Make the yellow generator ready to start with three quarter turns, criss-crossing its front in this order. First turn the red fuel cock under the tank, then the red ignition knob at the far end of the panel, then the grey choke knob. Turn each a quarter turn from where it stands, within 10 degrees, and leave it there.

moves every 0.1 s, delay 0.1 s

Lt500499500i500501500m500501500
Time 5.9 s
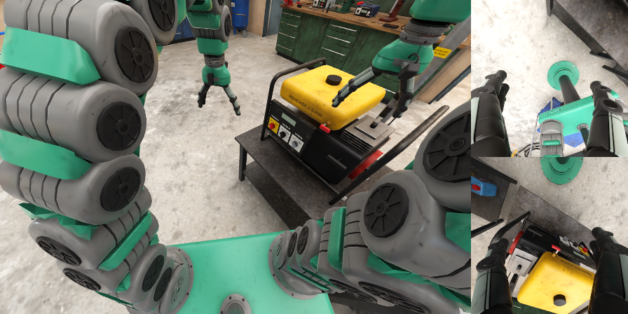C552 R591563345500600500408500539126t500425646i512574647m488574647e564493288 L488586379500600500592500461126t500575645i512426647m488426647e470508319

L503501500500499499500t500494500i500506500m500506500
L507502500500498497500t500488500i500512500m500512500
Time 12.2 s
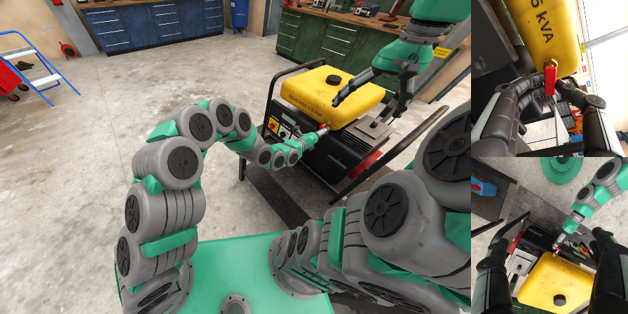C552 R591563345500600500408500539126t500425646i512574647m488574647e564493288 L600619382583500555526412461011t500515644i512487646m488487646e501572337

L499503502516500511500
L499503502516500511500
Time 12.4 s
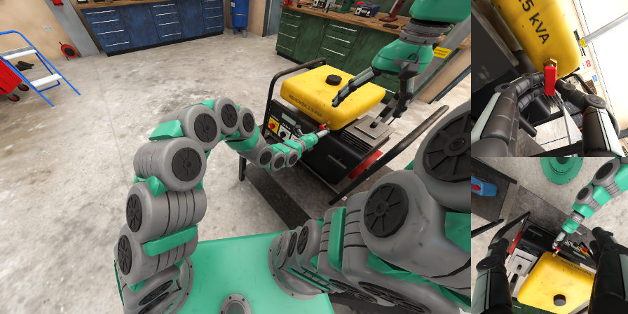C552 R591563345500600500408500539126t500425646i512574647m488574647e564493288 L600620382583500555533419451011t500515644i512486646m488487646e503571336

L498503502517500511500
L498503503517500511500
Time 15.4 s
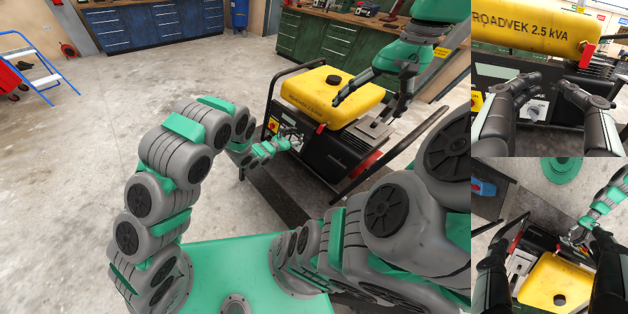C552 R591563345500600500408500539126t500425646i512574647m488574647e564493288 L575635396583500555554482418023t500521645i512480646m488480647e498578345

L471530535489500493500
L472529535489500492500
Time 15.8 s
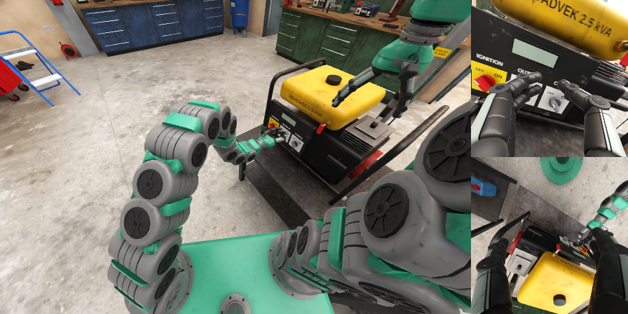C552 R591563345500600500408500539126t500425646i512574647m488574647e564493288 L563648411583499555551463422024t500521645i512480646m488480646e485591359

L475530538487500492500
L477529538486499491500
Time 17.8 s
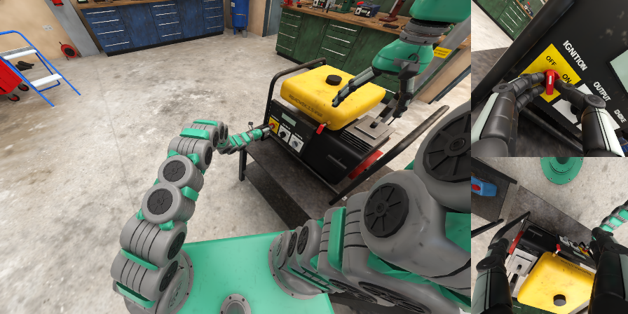C552 R591563345500600500408500539126t500425646i512574647m488574647e564493288 L558667443583500555539429441011t500514646i512485646m488486646e482614375

L501500501t500501500i500504500m500505500
Li500504501m500505500
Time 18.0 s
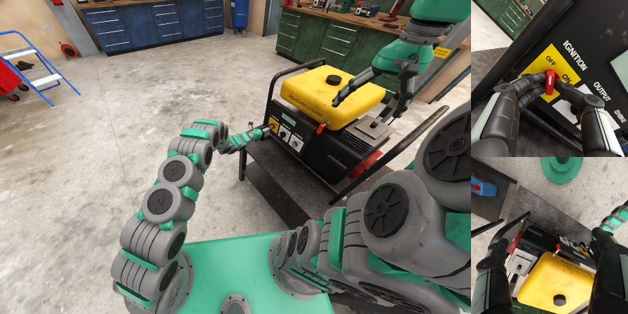C552 R591563345500600500408500539126t500425646i512574647m488574647e564493288 L558667444583500555539429441010t500515646i512488647m488488647e482614375

Li500501501m500499500
L501500500501500501500t500487495i500507497m500508497
L501499500509500506500t500475488i500516492m500517492
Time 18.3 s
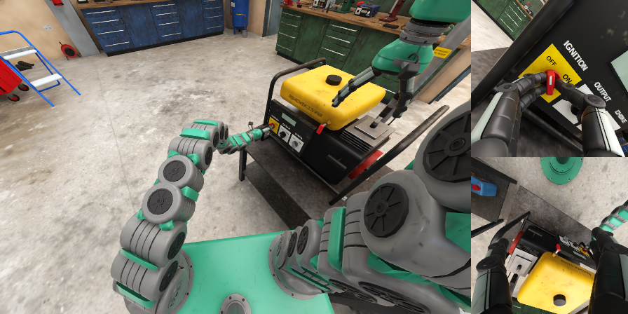C552 R591563345500600500408500539126t500425646i512574647m488574647e564493288 L558667444583500555539430441008t500514645i512488647m488488647e482614375

L501500500520500513500t500469481i500523487m500524487
L500500501532500522500t500471482
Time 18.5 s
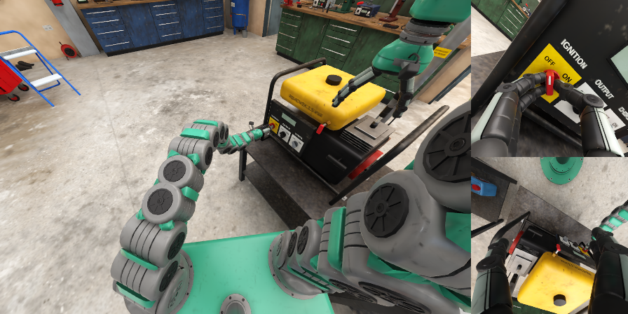C552 R591563345500600500408500539126t500425646i512574647m488574647e564493288 L558667444583500555545442432005t500512645i512488646m488489646e482614375

L500500501541500528500i500524487m500524487
L500500500545500530500t500471483m500524488
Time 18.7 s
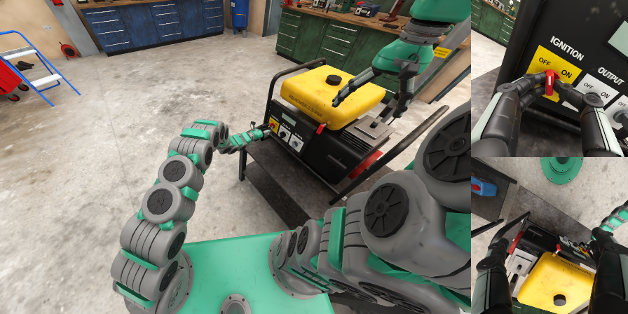C552 R591563345500600500408500539126t500425646i512574647m488574647e564493288 L558667444583500555553474420005t500512644i512489646m488490646e482614375

L500500500546500531500
L500500500547500531500
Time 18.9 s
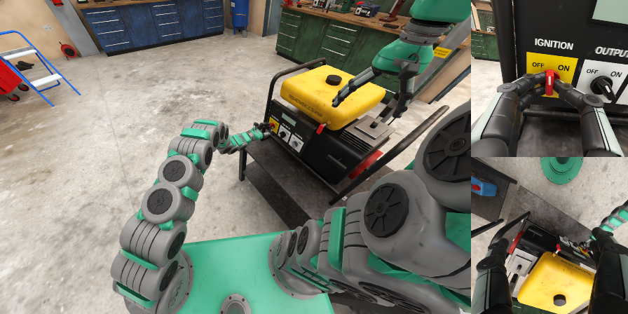C552 R591563345500600500408500539126t500425646i512574647m488574647e564493288 L558667444583500556555513418005t500512645i512489646m488490646e482614375

L500500500545500530500
L500500500536500525500
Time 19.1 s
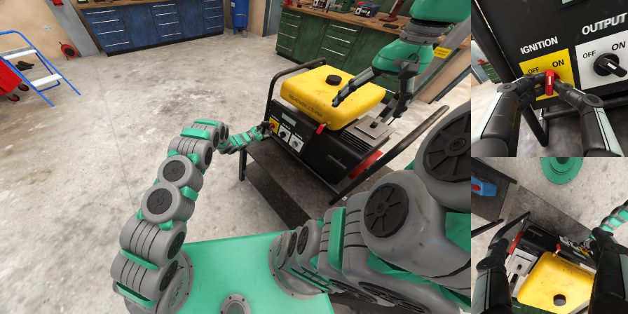C552 R591563345500600500408500539126t500425646i512574647m488574647e564493288 L558667444583500556548550428005t500512645i512489646m488490646e482614375

L500500500526501518500
L500500500514501509500
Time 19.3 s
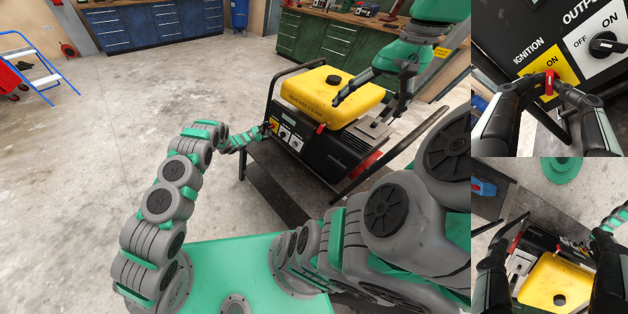C552 R591563345500600500408500539126t500425646i512574647m488574647e564493288 L558667444583500555540570440005t500512645i512489646m488490646e482614375

L500500500505500503500
hold
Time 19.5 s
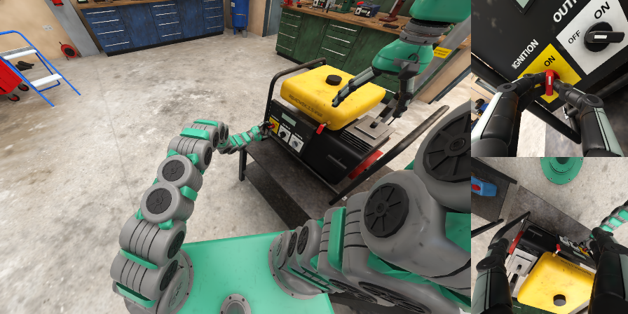C552 R591563345500600500408500539126t500425646i512574647m488574647e564493288 L558667444583500555538574444005t500512645i512489646m488490646e482614375

hold
L499500500t500478488i500519491m500519491
Lt500492497i500507498m500507498
L498500499t500501500i500499500m500499500
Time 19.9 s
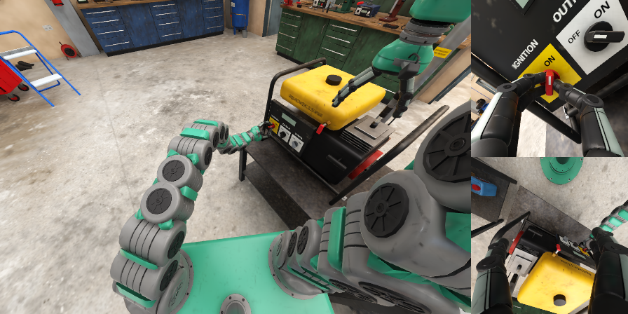C552 R591563345500600500408500539126t500425646i512574647m488574647e564493288 L558667444583500555538573444006t500512645i512488646m488489646e482614375

L498500498t500501500i500499500m500499500
L495500496t500501499i500498499m500498499
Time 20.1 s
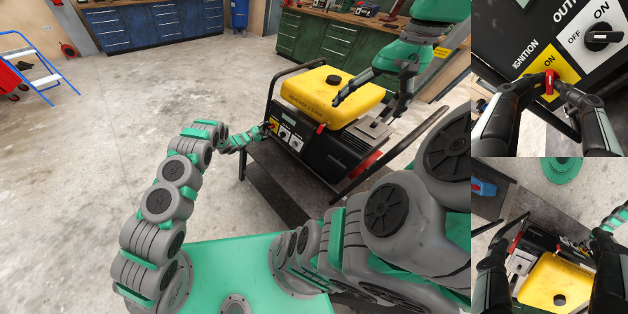C552 R591563345500600500408500539126t500425646i512574647m488574647e564493288 L558667443583500555538573444010t500514645i512487647m488488647e482614375

L491500493t500501499i500498499m500498499
L488500488497500498500t500505500i500495500m500494500
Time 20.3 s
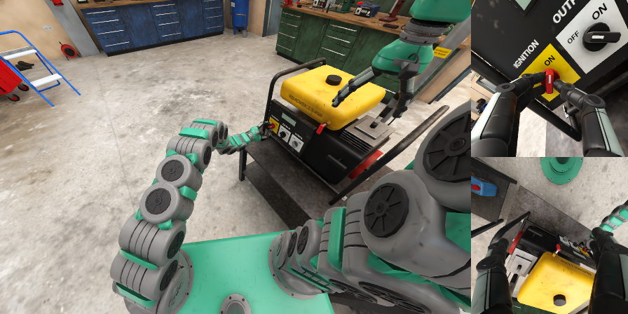C552 R591563345500600500408500539126t500425646i512574647m488574647e564493288 L556667442583500556538574444011t500515645i512486646m488487646e480613375

L487500482493500495500t500506500
L492500478488501492500t500504501
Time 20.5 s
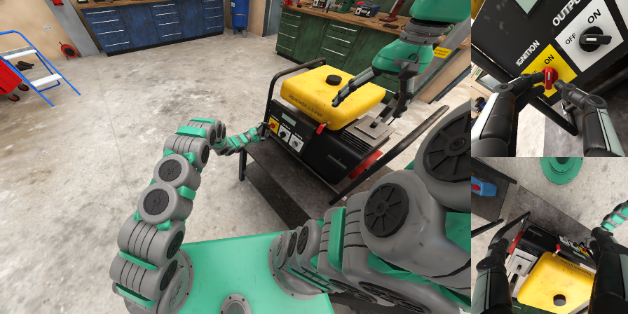C552 R591563345500600500408500539126t500425646i512574647m488574647e564493288 L553666439583500556540570441018t500518645i512483646m488483646e478611374

L498502475485501490500i500498500m500498500
L503501475484501489500
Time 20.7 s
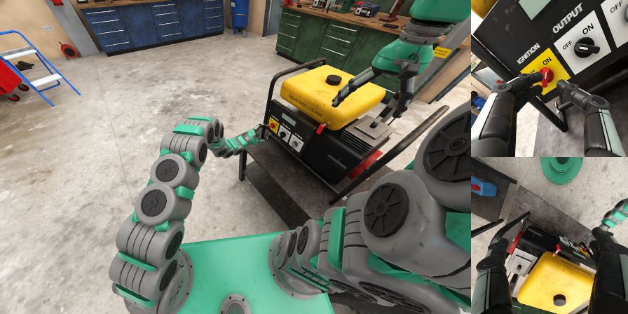C552 R591563345500600500408500539126t500425646i512574647m488574647e564493288 L552667433583500556545560434021t500520645i512482646m488482646e477610372

L507500476483501488500i500499500m500499500
L509500477483501488500e502497492
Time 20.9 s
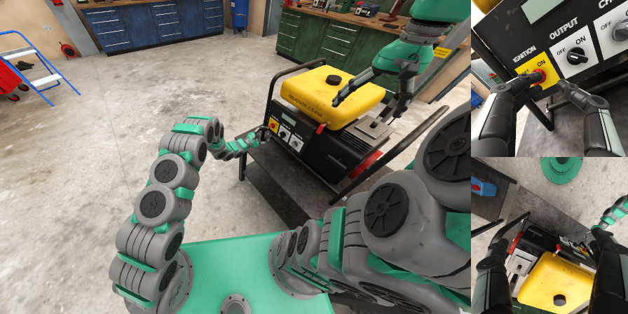C552 R591563345500600500408500539126t500425646i512574647m488574647e564493288 L553667428583500556549547427021t500520646i512481646m488481646e478609370

L510499478483500489500t500501500e503498492
L511500478484500489500e506498492
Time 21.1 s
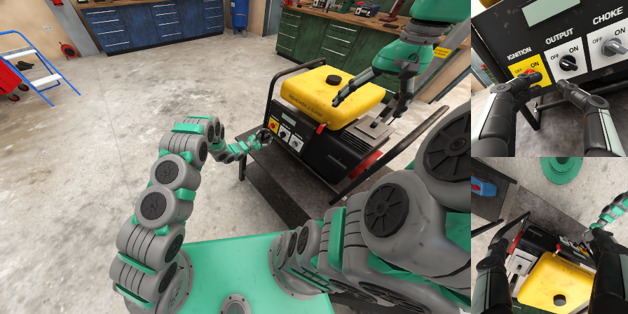C552 R591563345500600500408500539126t500425646i512574647m488574647e564493288 L555667424583500556552534422022t500520646i512481646m488481646e478608368

L512501478484501489500e508499492
L512501479483501489500
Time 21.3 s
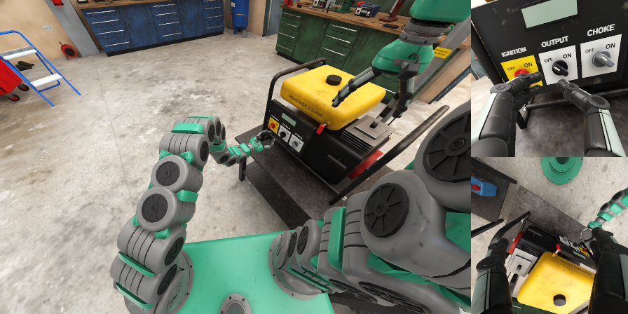C552 R591563345500600500408500539126t500425646i512574647m488574647e564493288 L558667419583500556554520419023t500521646i512481646m488481646e480608366

L512500480483500489500
L513500481484500489500
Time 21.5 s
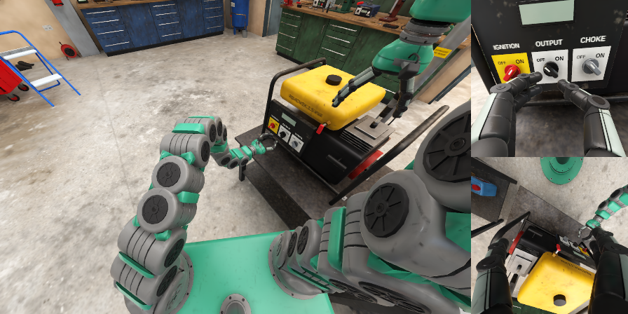C552 R591563345500600500408500539126t500425646i512574647m488574647e564493288 L560667414583500556556505417023t500521646i512481646m488481646e482607365

L513500482484500488500
L513500482484500488500
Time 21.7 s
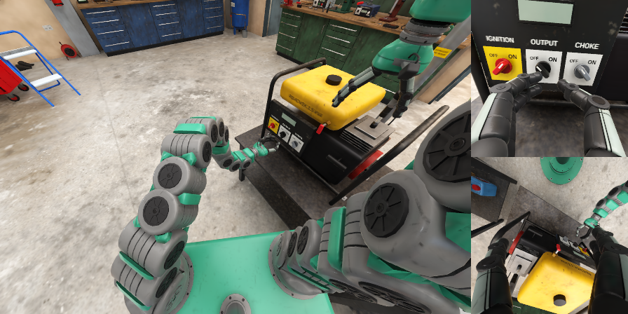C552 R591563345500600500408500539126t500425646i512574647m488574647e564493288 L563667411583500556555491417023t500521646i512481646m488481646e484608363

L513500483483501489500
L513500484484501489500
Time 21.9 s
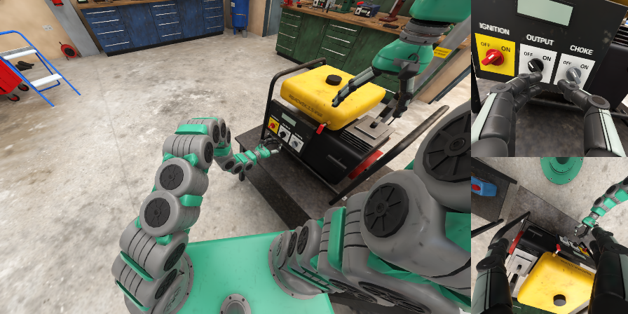C552 R591563345500600500408500539126t500425646i512574647m488574647e564493288 L565667407583500555554476419023t500521646i512481646m488481646e486608361

L513499486484500489500
L513499488484500489500
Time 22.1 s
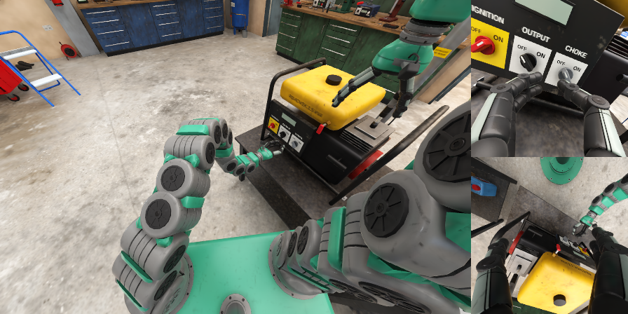C552 R591563345500600500408500539126t500425646i512574647m488574647e564493288 L568667404583500556552463423023t500521646i512481646m488481646e487608360

L514499489484500489500
L513500492484500489500
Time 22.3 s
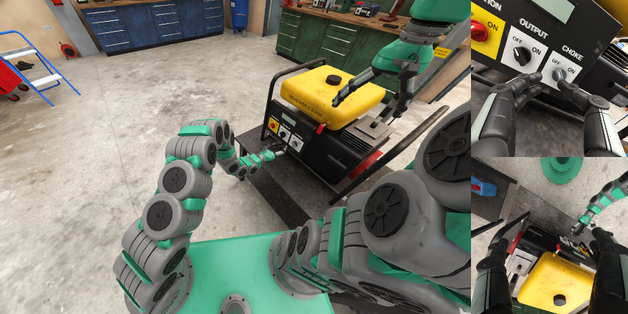C552 R591563345500600500408500539126t500425646i512574647m488574647e564493288 L571667401583500555548450428023t500521646i512481646m488481646e489608358

L515500494484500489500
L516500498486500491500
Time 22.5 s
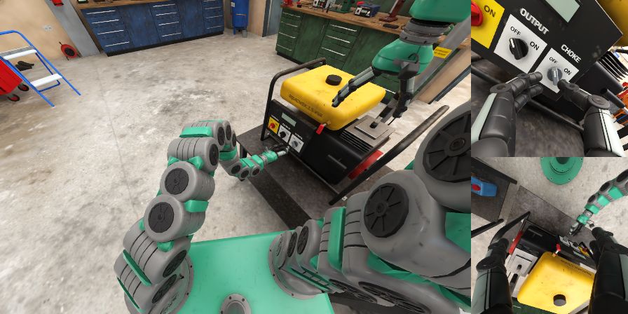C552 R591563345500600500408500539126t500425646i512574647m488574647e564493288 L574667400583500555543438435023t500521646i512481646m488481646e491609357

L516500502490500493500
L518500506495500496500
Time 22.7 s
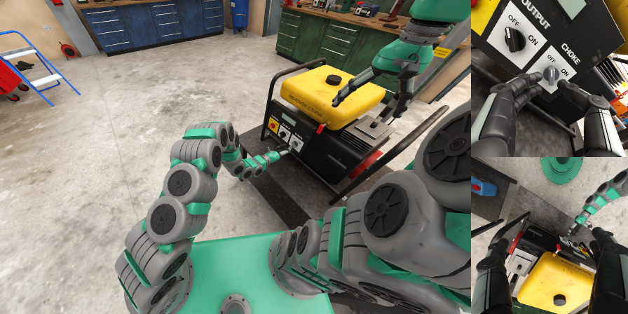C552 R591563345500600500408500539126t500425646i512574647m488574647e564493288 L577667400583500555540431440023t500521646i512481646m488481646e494609356

L518501508
L514501507
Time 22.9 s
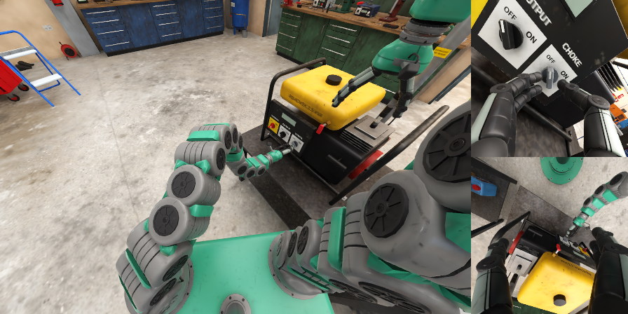C552 R591563345500600500408500539126t500425646i512574647m488574647e564493288 L581667402584499555538429441023t500521646i512481646m488481646e498610356

L508500506
hold
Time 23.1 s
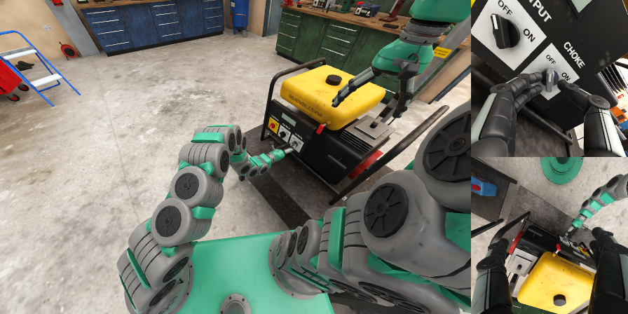C552 R591563345500600500408500539126t500425646i512574647m488574647e564493288 L583667403584499555538429441023t500521646i512481646m488481646e500610355

L500500501
L500500500
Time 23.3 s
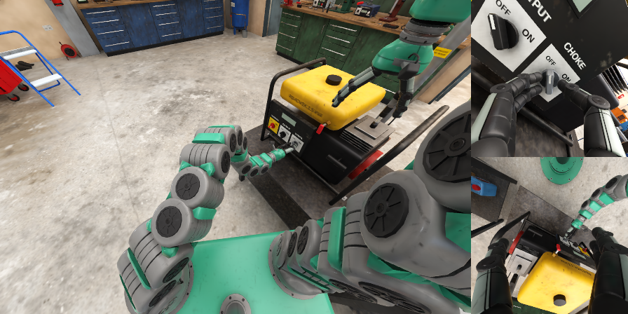C552 R591563345500600500408500539126t500425646i512574647m488574647e564493288 L584667404583499555539429441023t500521646i512481646m488481646e500610355

hold
Lt500497500i500502500m500502500
Lt500495500i500505500m500505500
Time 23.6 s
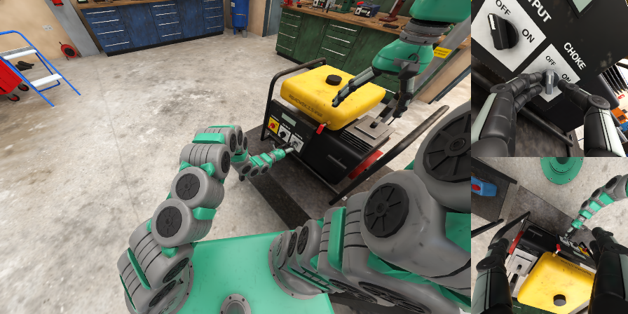C552 R591563345500600500408500539126t500425646i512574647m488574647e564493288 L584667404583500555539429441022t500520646i512481646m488481646e500610355

L501500501t500495500
Lt500495500i500505500m500505500
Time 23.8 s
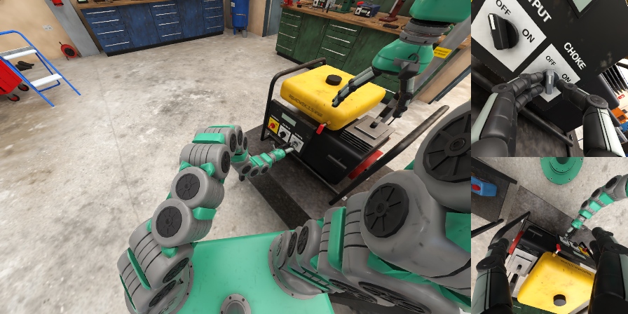C552 R591563345500600500408500539126t500425646i512574647m488574647e564493288 L584667404583500555539429441015t500517646i512484646m488484647e501610355

L501500501t500495500i500505500m500505500
Lt500495500i500505500m500505500
